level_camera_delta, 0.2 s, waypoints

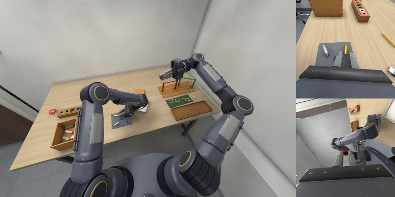R 79 338 455, -90 21 -39, 26 96 -9, 15. L -212 648 405, -79 61 -9, -11 1 99, 21. Camera 675, 0 76 65, 100 0 0

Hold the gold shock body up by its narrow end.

R500500500500500500485 L493507499500500500500
